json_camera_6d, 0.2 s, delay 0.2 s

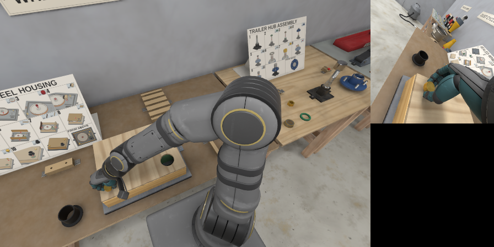R -251 207 586, 0 63 78, -100 -1 0, 19, tips 11 23 104, 18 56 105, 3 54 105. Base. Camera 1485, 0 -63 -78
{"arm": {"position": [-0.251, 0.207, 0.586], "rotation": [-0.008, 0.777, -0.630, -1.000, -0.007, 0.003], "gripper": 0.019, "thumb": [0.011, 0.023, 0.104], "index": [0.018, 0.056, 0.105], "middle": [0.003, 0.054, 0.105]}, "base": [0.000, 0.000, 0.000]}

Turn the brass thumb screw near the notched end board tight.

{"arm": {"position": [-0.250, 0.207, 0.585], "rotation": [0.602, 0.621, -0.502, -0.799, 0.467, -0.380], "gripper": 0.029, "thumb": [0.011, 0.017, 0.104], "index": [0.018, 0.061, 0.105], "middle": [0.003, 0.060, 0.105]}, "base": [0.000, 0.000, 0.000]}
